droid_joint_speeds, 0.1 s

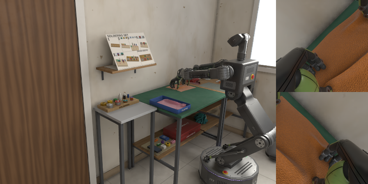R joints 82 22 -97 51 -105 42 -156, 698 -159 16, 0 -1 -100, 97 23 0, 44, tips 15 20 125, 21 76 125, 4 82 126, -13 74 121, -28 77 109. L joints 78 8 -89 52 52 -56 50, 678 34 16, 1 1 -100, -100 8 -1, 42, tips 15 -18 125, 21 -72 125, 4 -78 126, -13 -72 122, -28 -75 109. Torso joints 363. Base. Camera -853 1781 711, 74 -59 -31, -63 -78 0

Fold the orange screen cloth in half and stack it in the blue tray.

[0.01, 0.07, -0.02, 0.14, -0.03, 0.03, 0.08, 0.60, 0.000, 0.017, -0.004, 0.000, 0.000, 0.000, 0.000, 0.000, 0.000, 0.000, 0.000, 0.000, 0.000, 0.000, 0.000, 0.00, 0.06, -0.01, 0.15, -0.05, -0.05, 0.09, 0.75, 0.000, 0.000, 0.000, -0.005, -0.012, 0.000, 0.000, 0.000, 0.000, 0.000, 0.009, 0.000, 0.000, 0.000, 0.000, 0.000, 0.000, 0.000, 0.00]
